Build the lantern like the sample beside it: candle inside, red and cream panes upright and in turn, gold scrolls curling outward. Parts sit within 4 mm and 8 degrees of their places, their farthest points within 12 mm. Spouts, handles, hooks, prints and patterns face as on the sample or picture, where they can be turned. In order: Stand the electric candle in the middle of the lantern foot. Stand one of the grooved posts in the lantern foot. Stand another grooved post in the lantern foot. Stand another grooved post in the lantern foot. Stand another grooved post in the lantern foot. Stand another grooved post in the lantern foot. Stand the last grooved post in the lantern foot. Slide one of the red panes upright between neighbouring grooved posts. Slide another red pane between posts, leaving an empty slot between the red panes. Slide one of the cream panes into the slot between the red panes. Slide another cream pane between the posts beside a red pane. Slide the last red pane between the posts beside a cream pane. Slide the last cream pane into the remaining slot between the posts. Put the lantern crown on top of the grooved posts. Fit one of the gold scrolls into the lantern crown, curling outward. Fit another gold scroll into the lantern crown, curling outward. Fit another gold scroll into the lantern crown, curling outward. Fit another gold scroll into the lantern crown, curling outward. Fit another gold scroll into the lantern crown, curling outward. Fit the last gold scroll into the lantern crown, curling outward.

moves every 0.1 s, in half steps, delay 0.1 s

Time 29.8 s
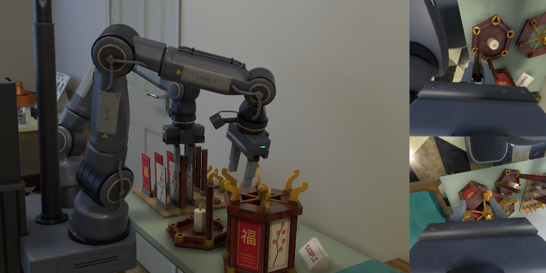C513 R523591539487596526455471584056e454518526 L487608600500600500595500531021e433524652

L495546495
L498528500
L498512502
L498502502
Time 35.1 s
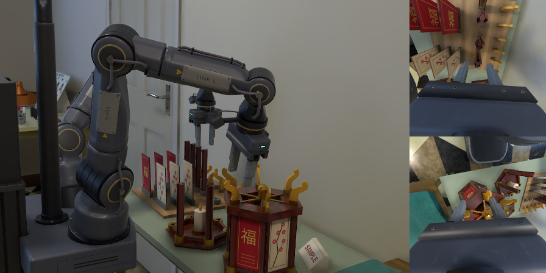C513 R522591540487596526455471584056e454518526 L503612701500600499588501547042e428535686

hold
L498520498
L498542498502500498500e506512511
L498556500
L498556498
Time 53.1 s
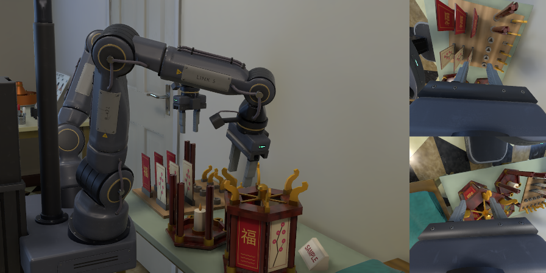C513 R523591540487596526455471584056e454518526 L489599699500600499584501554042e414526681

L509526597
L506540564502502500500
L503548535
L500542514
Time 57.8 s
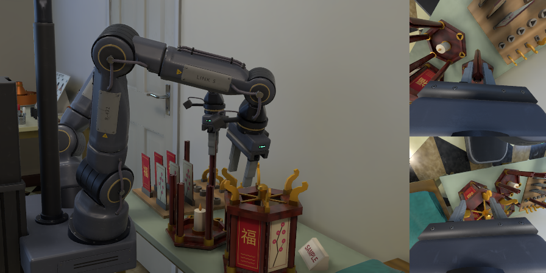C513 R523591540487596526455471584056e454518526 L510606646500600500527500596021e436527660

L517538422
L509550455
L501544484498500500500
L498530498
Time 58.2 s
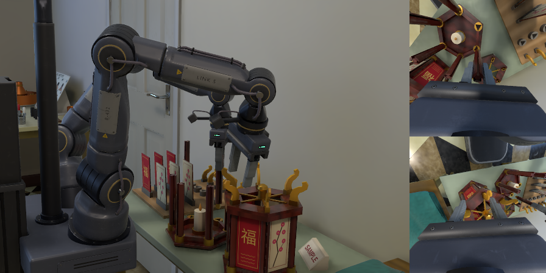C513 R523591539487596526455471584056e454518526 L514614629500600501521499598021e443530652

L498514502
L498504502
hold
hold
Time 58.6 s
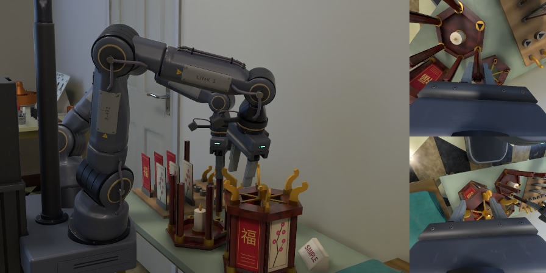C513 R523591540487596526455471584056e454518526 L515619628500600500521500598021e445531652

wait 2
L498504500
L496510499
L496516501
L498516502
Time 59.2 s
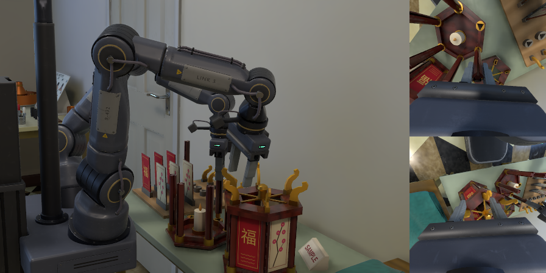C513 R523591539487596526455471584056e454518526 L514620628500600500521500598021e445532652

L498518502
L498518502
L498518500
L498514500
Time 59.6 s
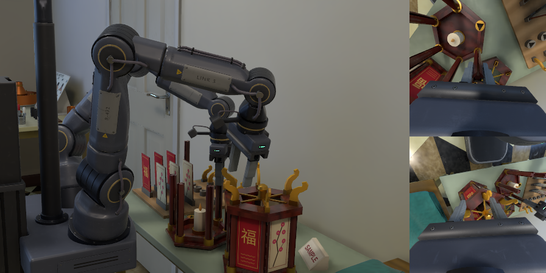C513 R523591540487596526455471584056e454518526 L514624629500600500521500598021e446533652

hold
hold
L498502502500498500516
hold
hold
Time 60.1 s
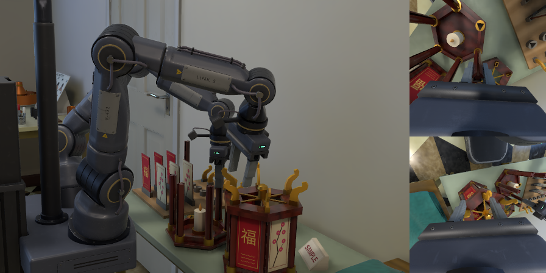C513 R523591540487596526455471584056e454518526 L514626628500600500521500598021e447533651

hold
hold
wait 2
L498476500500500500505
L498452500
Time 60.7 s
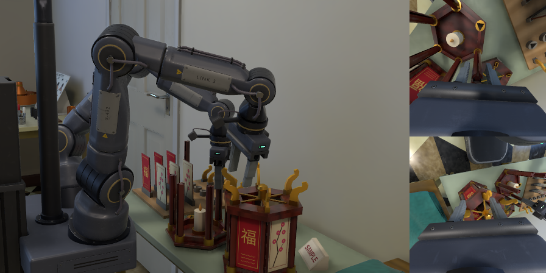C513 R523591540487596526455471584056e454518526 L514626629500600500520500598037e447533651

L495430503
L492422513
L487426543
L478442575
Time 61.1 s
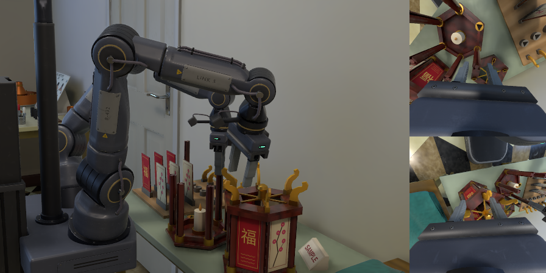C513 R523591539487596526455471584056e454518526 L514613630500600500520500598042e443530652

L470458602500498500500
L465468616500496500500
L464476622500494500500
L465480620500492500500
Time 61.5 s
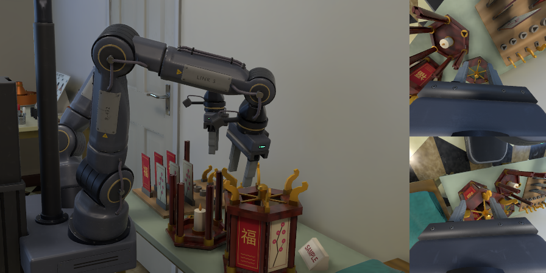C513 R523591540487596526455471584056e454518526 L509603650500600500519500598042e433525661

L465484620500490500500
L462488624500490500500
L464490622500492500500
L464492624502490500500
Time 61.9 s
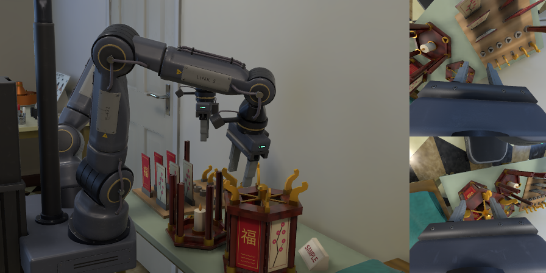C513 R523591540487596526455471584056e454518526 L501599676500600499512501599042e425524670

L464496622502490500500
L464498622500492500500
L465502620500494500500
L465508618
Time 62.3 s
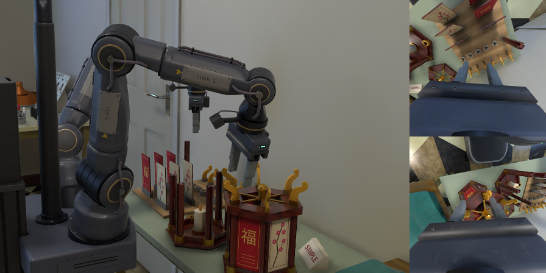C513 R523591540487596526455471584056e454518526 L494598703500600499506501600042e421526678

L466516614502496500500
L470526599
L479540568
L488548537
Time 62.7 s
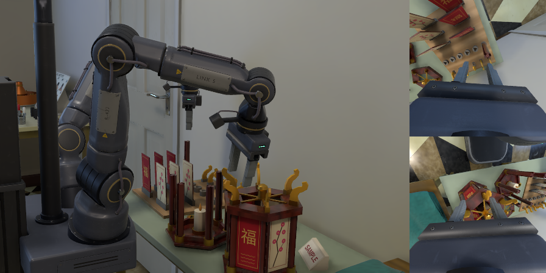C513 R522591540487596526455471584056e454518526 L487602727500600500503500600042e422531686

L496542515
L497530504
L498512498
L498502498
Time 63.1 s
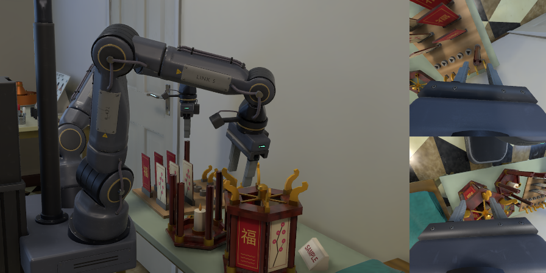C513 R522591540487596526455471584056e454518526 L486611732500600500503500600042e423534689

hold
hold
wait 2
L498520500
L498542500
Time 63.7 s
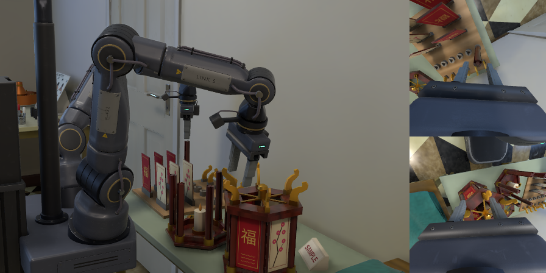C513 R522591540487596526455471584056e454518526 L486612732500600500503500600042e423534689

L498556500
L498556500
L498546498
L498530498
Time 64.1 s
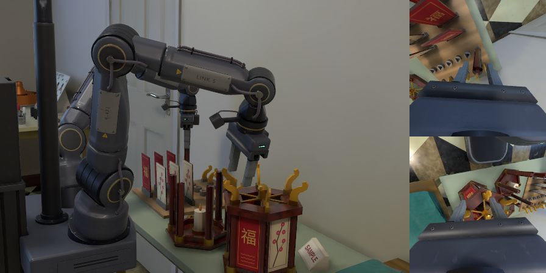C513 R522591540487596526455471584056e454518526 L486621732500600500503500600042e425537691

L498514500
hold
hold
hold
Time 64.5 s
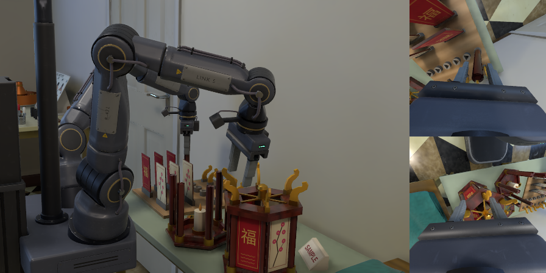C513 R522591540487596526455471584056e454518526 L486627732500600500503500600042e426538691

L498498500500502500460
L498498500500502500460
L498498500500500500460
hold
L498498498500500500466
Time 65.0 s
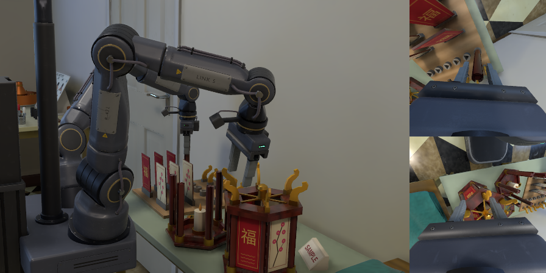C513 R522591540487596526455471584056e454518526 L486627732500600500504500600034e426538691

hold
hold
hold
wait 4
L498478500
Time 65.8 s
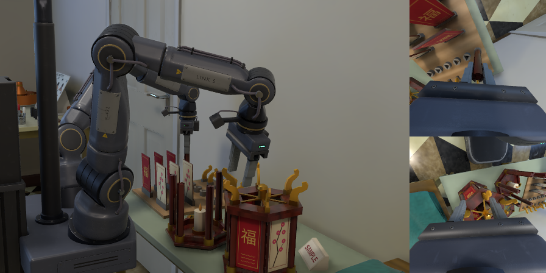C513 R522591540487596526455471584056e454518526 L486627732500600500504500600021e426538691

L501454496
L514442478
L528442452
L542448424500502500500
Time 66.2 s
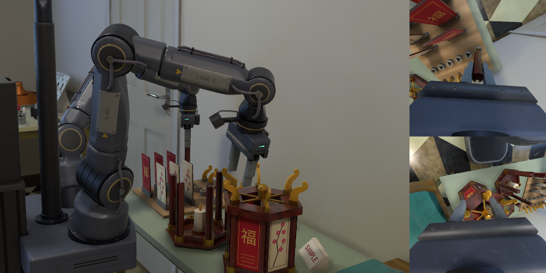C513 R522591540487596526455471584056e454518526 L487619730500600500504500600021e425536689

L549458398500504500500
L546468386500506500500
L540474379498508500500
L530480377498508500500
